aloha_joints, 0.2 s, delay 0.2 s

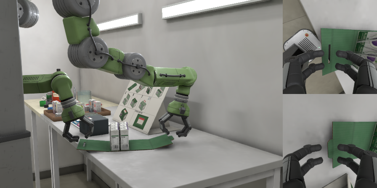R joints 4 12 49 24 147 120 -6, 533 -197 36, -19 15 -97, -76 61 24, 36, tips 19 -26 130, 18 26 130, -18 26 131, -18 -26 130. L joints -48 -60 44 109 151 88 -17, 241 41 35, 24 -19 -95, 74 -60 31, 26, tips 18 21 131, 18 -21 130, -18 -21 130, -18 22 131. Torso joints 820. Base. Camera -484 -1061 387, 69 71 -13, 72 -70 -2
[-0.830, -1.055, 0.761, 1.895, 2.642, 1.531, -0.289, 0.21, 0.018, 0.021, 0.131, 0.018, -0.021, 0.130, -0.018, -0.021, 0.130, -0.018, 0.022, 0.131, 0.074, 0.211, 0.855, 0.422, 2.569, 2.087, -0.104, 0.29, 0.019, -0.026, 0.130, 0.018, 0.026, 0.130, -0.018, 0.026, 0.131, -0.018, -0.026, 0.130, 0.820, 0.000, 0.000, 0.000]

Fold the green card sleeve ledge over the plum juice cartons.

[-0.844, -1.044, 0.688, 1.918, 2.662, 1.450, -0.240, 0.21, 0.018, 0.021, 0.131, 0.018, -0.021, 0.130, -0.018, -0.021, 0.130, -0.018, 0.022, 0.131, 0.070, 0.201, 0.876, 0.379, 2.598, 2.036, -0.075, 0.29, 0.019, -0.026, 0.131, 0.018, 0.026, 0.131, -0.018, 0.026, 0.131, -0.018, -0.026, 0.130, 0.815, 0.000, 0.000, 0.000]
